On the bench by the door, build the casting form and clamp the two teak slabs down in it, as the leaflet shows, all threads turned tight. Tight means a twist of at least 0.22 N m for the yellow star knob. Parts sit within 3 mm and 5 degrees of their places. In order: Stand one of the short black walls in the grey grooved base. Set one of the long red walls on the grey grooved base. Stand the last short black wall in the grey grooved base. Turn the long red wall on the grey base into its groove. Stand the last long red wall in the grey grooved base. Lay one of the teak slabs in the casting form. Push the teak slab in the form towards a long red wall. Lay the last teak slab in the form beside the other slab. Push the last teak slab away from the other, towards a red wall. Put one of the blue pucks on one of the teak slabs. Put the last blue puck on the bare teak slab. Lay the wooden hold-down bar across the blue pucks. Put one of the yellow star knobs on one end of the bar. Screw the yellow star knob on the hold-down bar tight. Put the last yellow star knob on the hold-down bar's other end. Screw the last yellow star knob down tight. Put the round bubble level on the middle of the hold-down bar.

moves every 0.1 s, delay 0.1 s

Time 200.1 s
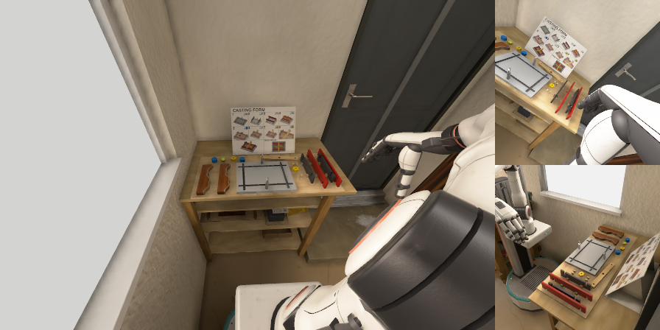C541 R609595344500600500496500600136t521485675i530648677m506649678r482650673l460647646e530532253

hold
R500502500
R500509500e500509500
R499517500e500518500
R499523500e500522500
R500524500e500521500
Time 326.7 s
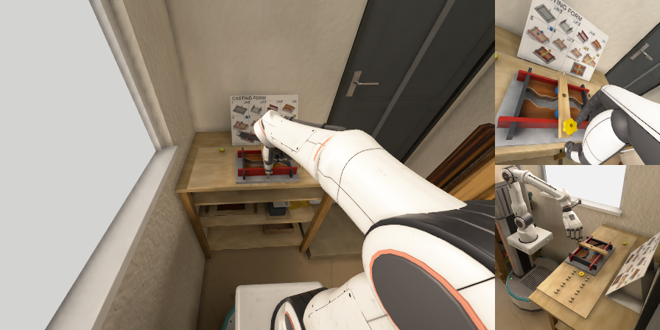C541 R526620385500600500545500589022t522536676i522597678m509562605r486557594l470555585e534532255

R472500519
R471499501t503503500
R484500484t504506500
R509499476t501502500
R529499480
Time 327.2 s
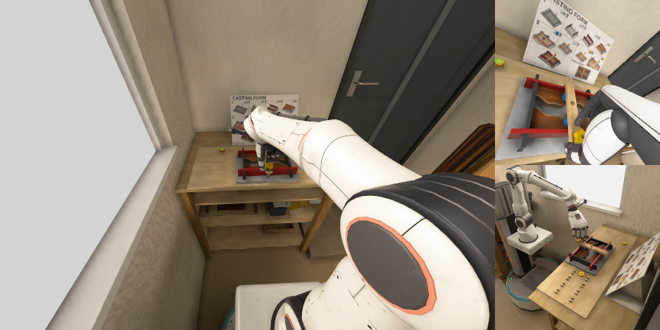C541 R518620385500600500545500589023t522537677i522600678m509562606r486557594l470555585e534532255

R531500497
R517499515i500495499
R492500523i500498500
R472500519i500499500
R471500501
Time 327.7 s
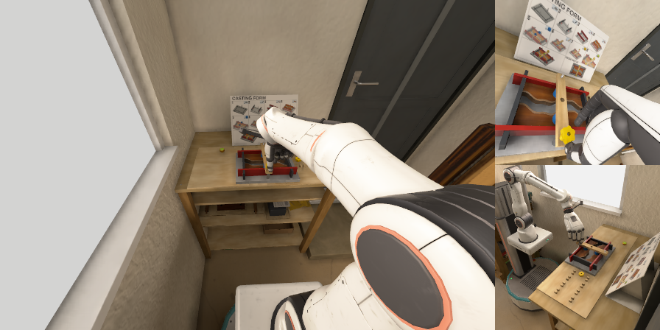C541 R522621389500600499545501589026t517532677i522597678m509562605r486557594l470555585e533532261

R484500484
R509499476
R530499480
R531500497
R517500515
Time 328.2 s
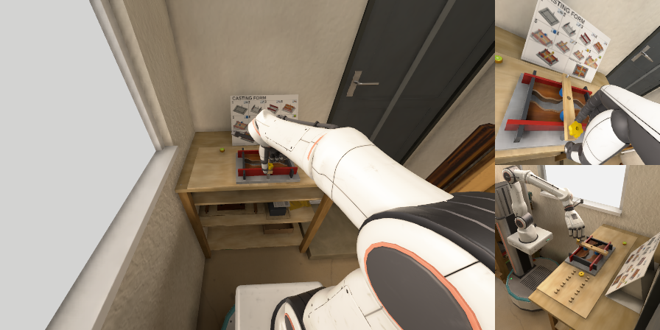C541 R524621383500600500545500589023t521536677i522599678m509562606r486557594l470555585e534532253

R492500523
R475500519
R483499503
R501500488t504506499
R507499486
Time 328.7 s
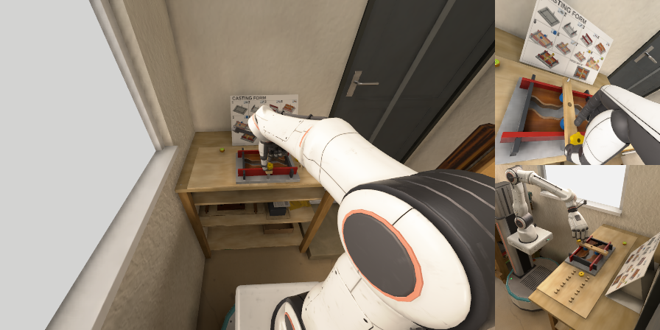C541 R521621388500600499545500589022t521536677i522597678m509562606r486557594l470555585e533532258

Rt500501500
Rt500499500
hold
R499499499
R489499498
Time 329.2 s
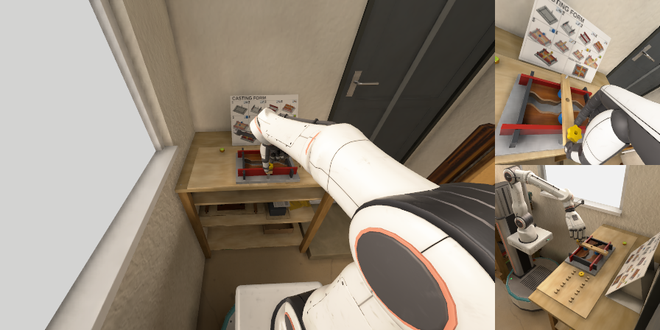C541 R521621387500600500545500589022t522536676i522597678m509562606r486557594l470555585e534532257

R483498496
R502499489
R526500485
R531500497
R518500514i499495499
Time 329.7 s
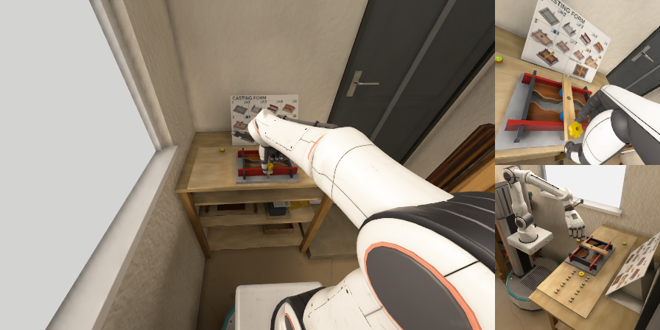C541 R524621383500600500545500589023t522536676i522599678m509562606r486557594l470555585e534532253

R493500523
R473500519
R471499501t503503500i500500501
R484500484t503506500
R509499476501500500500t500502500
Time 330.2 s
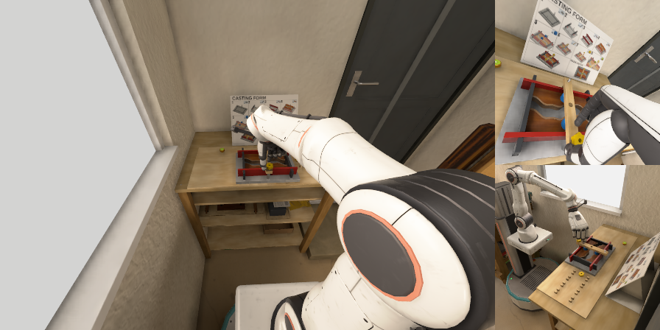C541 R517621388500600499545501589023t521535676i521597678m509562605r486557594l470555585e533532258

R529499480i500499499
R531500497
R518500514t500499500i500495498
R493500523i500498500
R472500519i500500501
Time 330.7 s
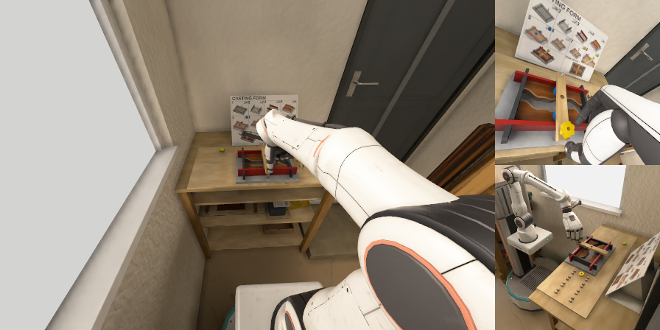C541 R526621387500600500545500589022t521536676i522596677m509562606r486557594l470555585e533532258

R471499501
R484500484t504506500
R510499476t501502500
R529499480
R531500497i499496499
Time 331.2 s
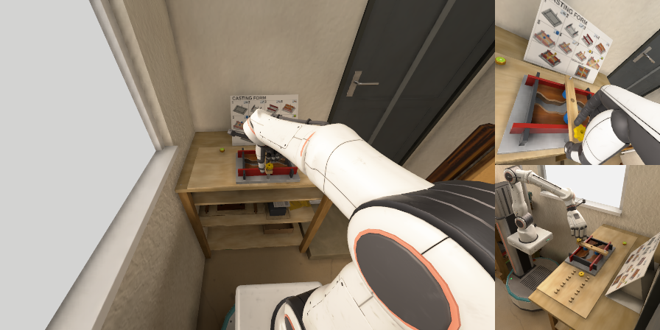C541 R522621383501600500545500589023t522537677i522601679m509562606r486557594l470555585e535532253

R517500515i499494498
R492500523i500498499
R472499519
R471499501
R484500484t503505499
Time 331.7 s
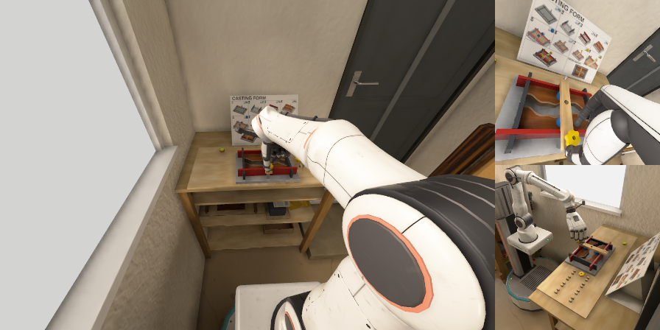C541 R519621390500600499545501589024t520534677i522596678m509562606r486557594l470555585e533532260

R509499476i500501500
R529499480t499500500
R531500497t500499501i499497500
R518500515t500499500i499494499
R493500523i499498500
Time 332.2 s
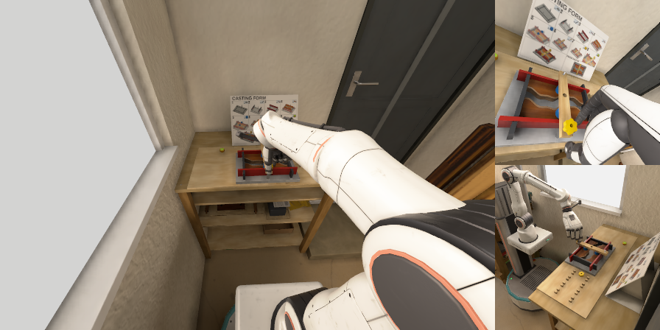C541 R526621386500600500545500589022t521536677i521597678m509562606r486557594l470555585e534532256

R472500519
R470499501t503503500
R484499484t503506500
R510499476t501502500
R529499480
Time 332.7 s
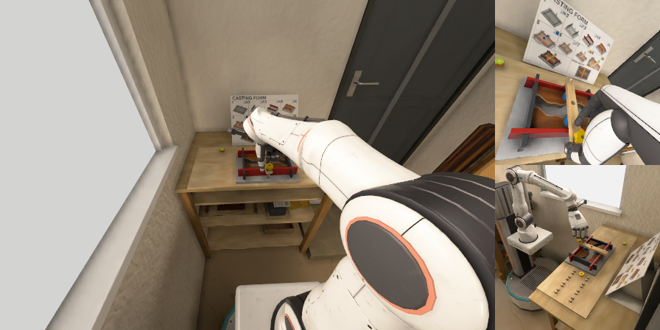C541 R518621385501600500545499589023t522537677i521600679m509562606r486557594l470555585e534532256

R530500497t500499500i500496499
R517500515i500495499
R492500523
R474500519i500499500
R482499503t503503500
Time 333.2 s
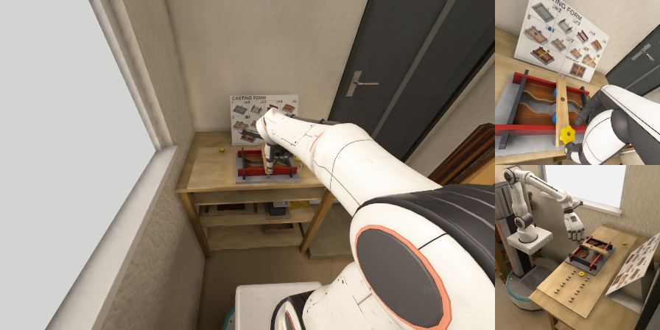C541 R521621390500600499545501589026t518531677i521597678m509562605r486557594l470555585e533532261

R501500488t504506499
R508499486t502504500
Rt501501500
Rt500499500
Rt499499500
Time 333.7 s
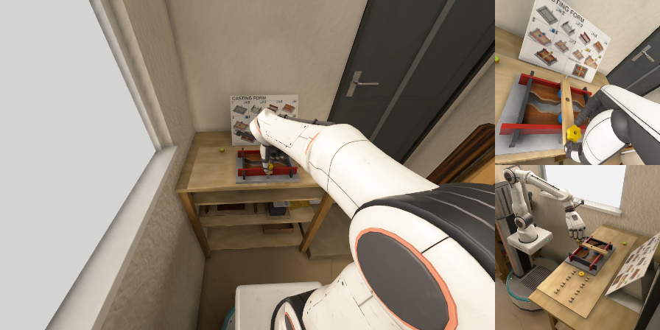C541 R521621387500600500545500589021t522537677i521597678m509562605r486557594l470555585e534532257

hold
R501499499500501500500
R501499499500502500500t500503500i500497500
R500500500t500505500i500495500
Rt500505500i500495500
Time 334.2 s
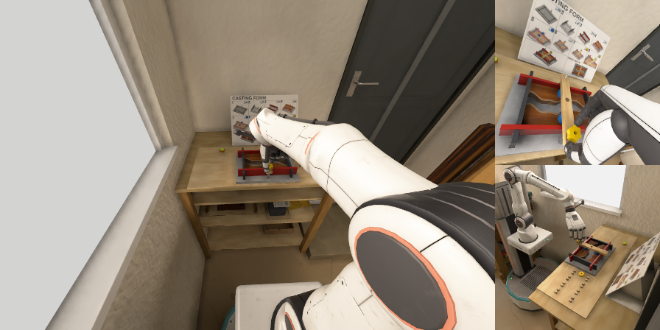C541 R521621387500600500547500588019t521538677i522595678m509562605r486557594l470555585e534532257

Rt500504500i500495500
Rt500504500i500495500
Rt499500500i500495500
R501500499500502500500t500507498i501491498m500500498r500500499l500500499
R501500499500508500500t501517495i502483494m500499495r500500496l500500496
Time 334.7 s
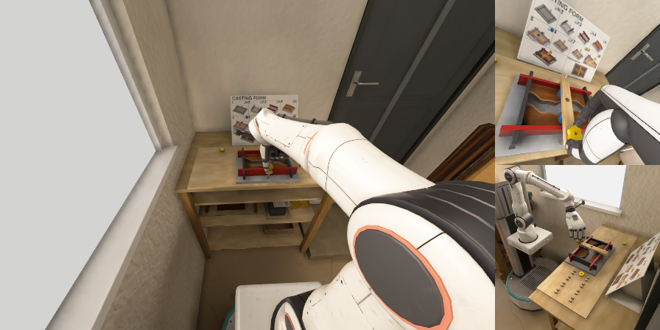C541 R521621387500600500547500588013t521541677i522590679m509562605r486557594l470555585e533532258

R501500499500515500500t502525492i504476491l501501496
R501499499500519500500m500500495r500500496l501501496
R500499499500519500500t503525493i504476492m500500495r500500496l501501496
R500499499499518499500r500500496
R500499499499519499500m500500496r500501496l500501497
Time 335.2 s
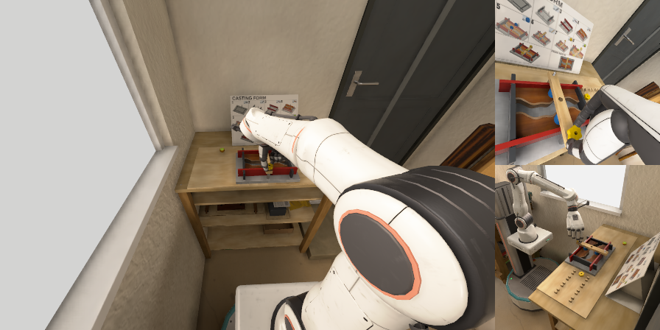C541 R521621387500600500571500570010t521544676i522589678m509562598r486557587l470557578e531532264

R501499499500519500500m500500496r500501496l500501497
R501499499500518500500
R501500499499519500500m500500496r500501496l500501497
R501500499499519500500
R500499499499519500500m500501497r499502498l500501498
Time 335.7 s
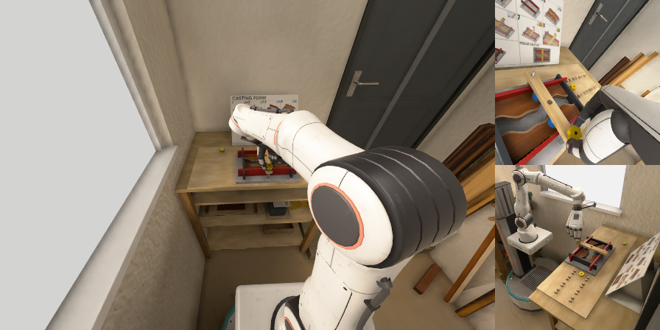C541 R521621387500600500591500540010t520544676i522589678m509562592r486558582l469558574e527534274

R500499499499519500500
R501500499499519500500t505524492m500502498r499502499l500501499
R501500498500519500500
R501499498500519500500
R501499498499519500500
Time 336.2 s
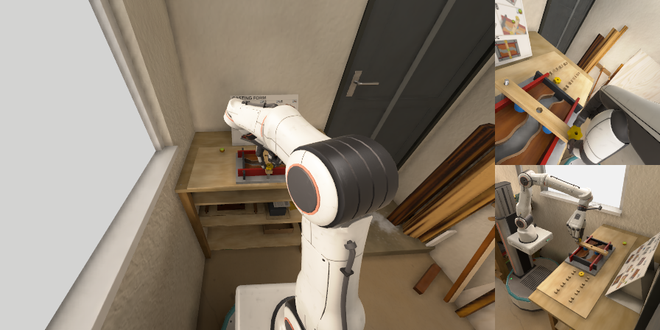C541 R522621387500600501600500506011t518544676i523589678m509564589r486560580l469560572e523538285

R500499498499519500500t508524493r500501499
R500499498499518500500
R500499498499514500500
R500499498499510500500t510524493
R500499498500508500500
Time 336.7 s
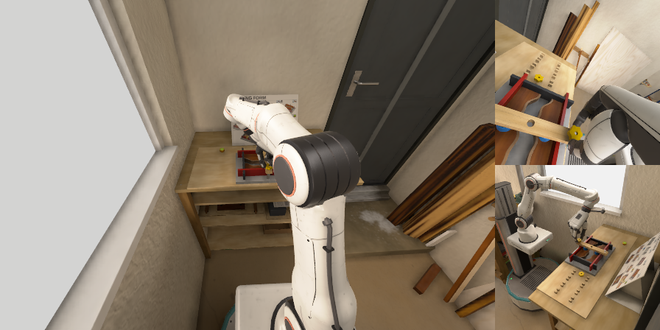C541 R522621387501600500597499476011t517544676i523589678m509564589r486561579l469560572e521542293

R501499499500499500500t512524493
hold
hold
hold
Rt512525492i502476492
Rt511521494i502480494
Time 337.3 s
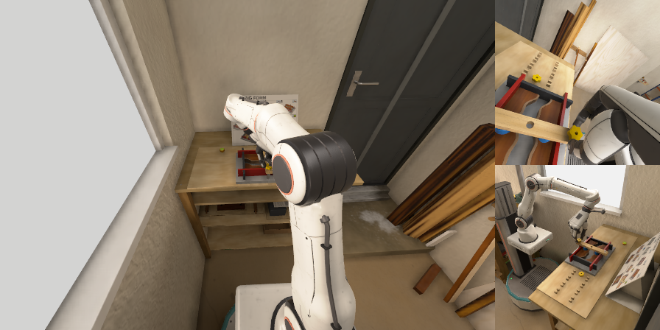C541 R522621387501600500597499476012t517543676i523590678m509564589r486561579l469560572e521542293

Rt505509498i501491498
R500498498t500499500i501500500
R500497499t500499500i500501500
R501496499t501498500i500502500
R502490500t501498500
R504483502500498500500t500499500
R512479508500493500500t501495500i500504500m500499504r500499502l500499502
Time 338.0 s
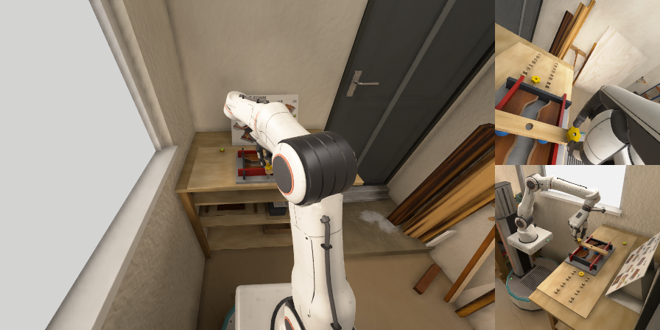C541 R522617388501600500597499477016t518541676i523592679m509564589r486561579l469560572e521541293

R522480516500487500500t502496500i499504499m500498509r501495505l501497507
R528485521500483501500t503497500m500497511r500497508l501498505
R530492522501481501500m499499510r500499505l501498507
R530498522501481500500t502500500i499501500m499500503r500500503l500500504
R530499523501481500500m500500503r500500503l500500502
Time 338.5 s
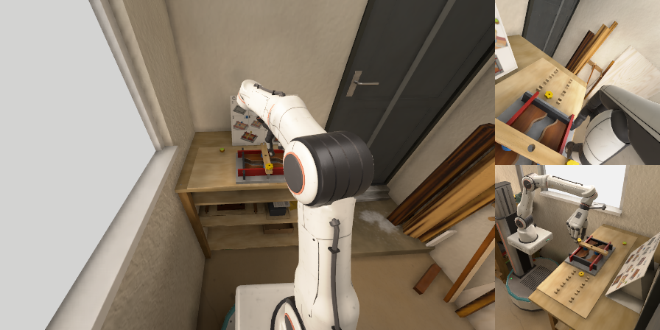C541 R538611400500600498599500511020t521537676i522596678m509561601r486557587l469557581e526540291

R530499523502481500500m500500503l501500502
R530499523502480500500r500500503l501500502
R530499522502480500500m500501503r500500503
R530499523502481500500r500500503l500499502
R530499523502481500500r500500503
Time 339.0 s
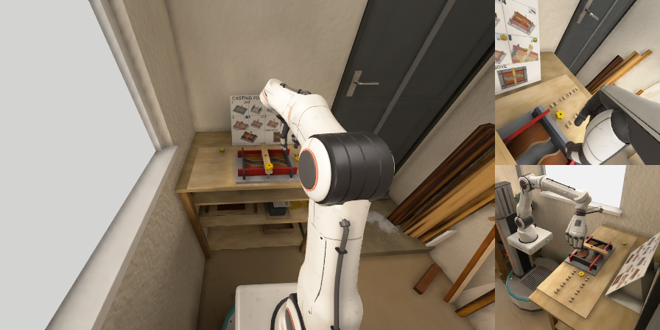C541 R552611412500600498590501543021t521537676i522597678m509561605r486557592l469557583e532539291

R530500523502481500500
R529509522502481500500l501500501
R528520521502482500500
R521534516502487500500
R512543509502493500500
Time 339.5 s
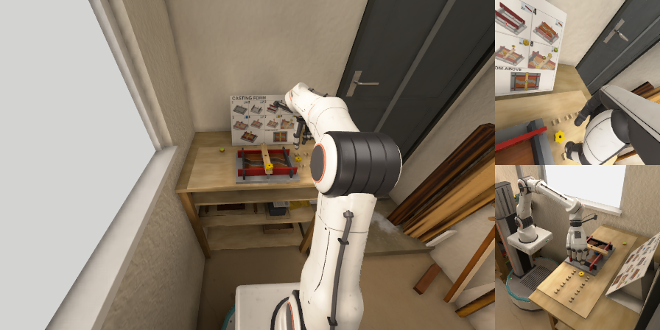C541 R567620424500600498572502570021t521537676i522597678m509562605r486557594l470556585e537542296

R504540503502497500500
R501528500
R500515499
hold
hold
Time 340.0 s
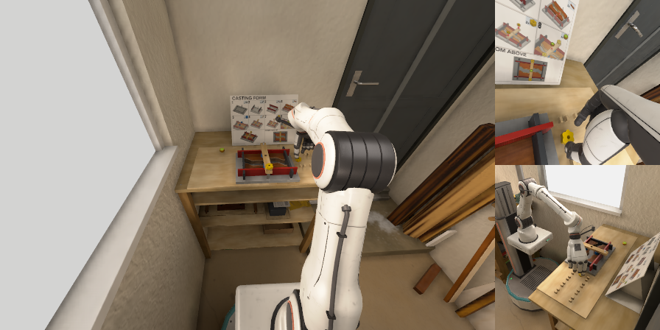C541 R568633425500600499570501572021t521537676i522597678m509562605r486557594l470556585e538543298

hold
R500508498
R499515498500501500500
R500519499
R500515499t500502500i500498500
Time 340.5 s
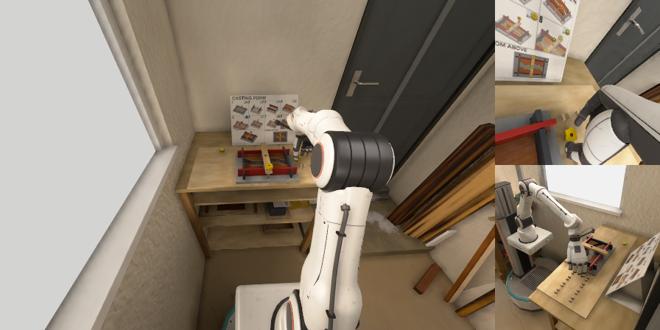C541 R568639425500600499570501571021t521537676i522597678m509562605r486557594l470556585e538544299

R500510498t500504500i500496500
R500503499
Rt500504500i500496500
Rt500503500i500496500
Rt500503500i500496500
Rt500499500i500495500
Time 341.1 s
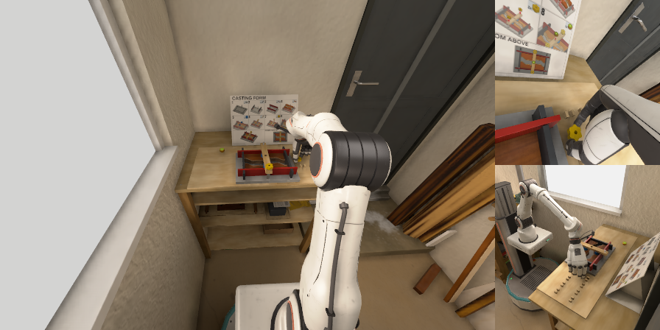C541 R568642424500600499570501571013t521542677i522591678m509562606r486557594l470556585e538544300

Rt500503499i500496499m500500499r500500499l500500499
Rt501510497i501491497m500500496r500500496l500500496
Rt502516496i502488496m500499495l501500496
Rt501515496m500500495r500500496l501501496
Ri502488497m500500495r499500496l501501496
Rm500500495r499500496
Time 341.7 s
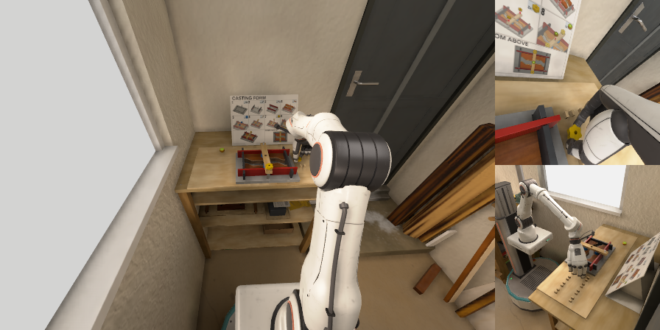C541 R568642424500600499570501571011t521543676i522589678m509562599r486557588l470557579e538544300

R500498499m500500496r500501496l500501497
R500491499t501513497i501487496m500500496r500501496l500501497
R500480499m500500496r500501496l500501497
R498466500501498500500m500500496r500501496l500501497
R495457501500495500500m500501496l500501497
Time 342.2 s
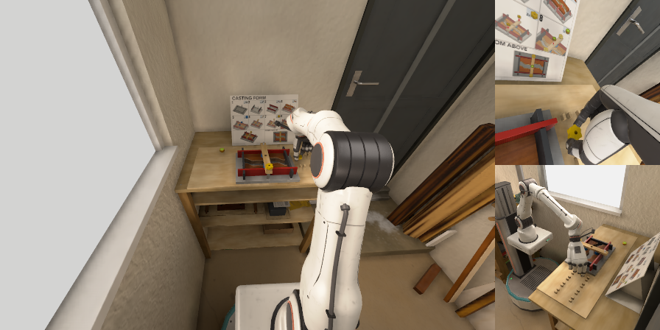C541 R567631425500600500569500573011t521543676i522590678m510562592r486558582l469559574e538543297

R490459502500490500500r499502498
R484468503500485500500
R481481503500482500500m500501499r499502499
R481491504500482500500
R481496504500482501500
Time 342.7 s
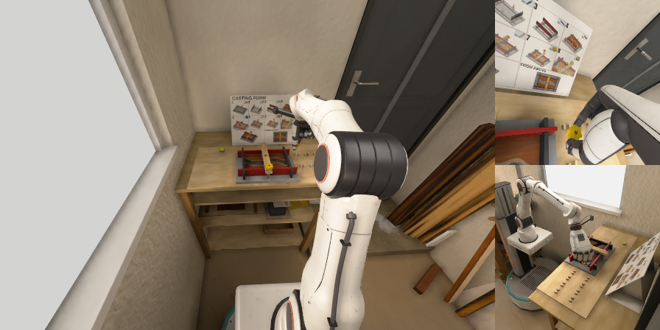C541 R558619427501600499545500589012t521543676i522590678m510564589r485560580l469559572e538541293

R481497504500482501500
R481496504501481501500
R481497504501481501500
R481497503501482501500
R480498503500482501500
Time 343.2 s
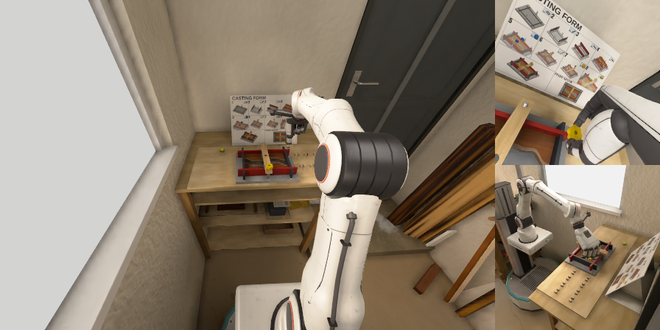C541 R548618429501600499514500599012t521543676i522590678m510564589r485560580l469559572e538541294

R481497504500482502500
R481497504500482502500
R482498504500482501500
R481498504500482501500
R481498504501482502500
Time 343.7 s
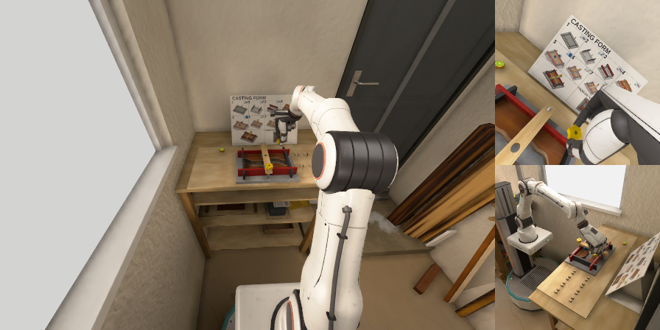C541 R538617432501600499479501598012t521543676i522590678m510564589r485560580l469559572e538543298

R481498503500482502500
R481497503500482501500
R481497504500482501500
R481498504500482501500
R481498504500482501500
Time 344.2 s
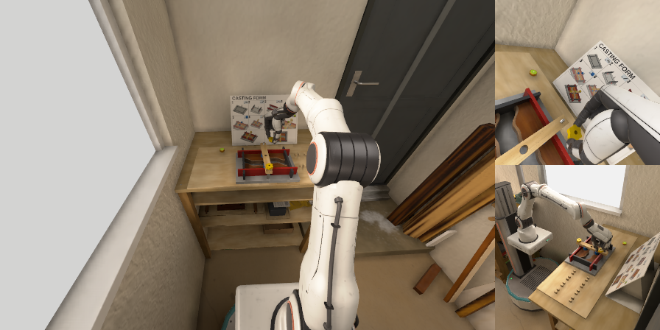C541 R527615435501600500447501585012t521543676i522590678m510564589r485560580l469559572e539548306

R482498503500482501500
R483499503500484501500
R487501502499488501500
R492502501499492501500
R497501500
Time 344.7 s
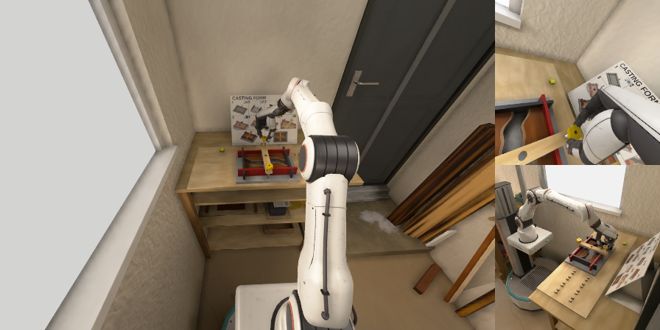C541 R519616436501600499427501568012t521543676i522590678m510564589r485560580l469559572e538555315

R499500499500499501500
hold
hold
R502503499
R502507499
